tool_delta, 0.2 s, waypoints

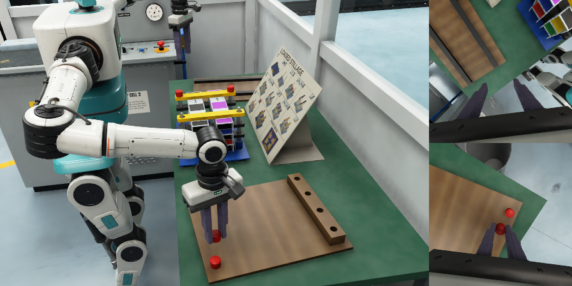R -23 652 597, 0 100 0, -89 0 -46, 25. L -151 501 1480, 0 100 0, -38 0 -92, 68. Base. Camera 1539, -2 55 84, 100 4 0

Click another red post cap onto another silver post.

R479485492500500500475 L500500500 B500500500
